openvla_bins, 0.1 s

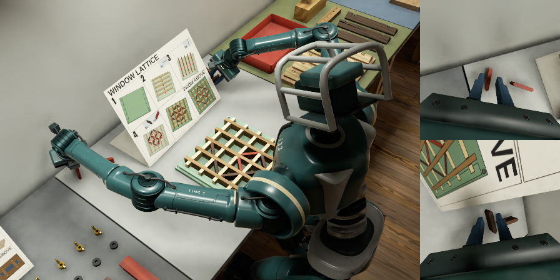R 17 -245 1742, -41 38 83, -64 -77 4, 27. L -442 73 1431, -16 32 93, 91 -31 26, 26. Base. Camera 1161, -1 -67 -74

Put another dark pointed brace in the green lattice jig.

127 129 131 128 128 128 63 128 128 128 128 128 128 60 128 128 128
